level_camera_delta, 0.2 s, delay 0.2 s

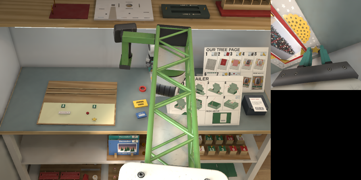R 169 1407 1675, 3 99 13, -97 0 24, 30. Base. Camera 2225, 2 69 72, 100 -3 0

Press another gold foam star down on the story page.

R502496504505500498513 B500500500
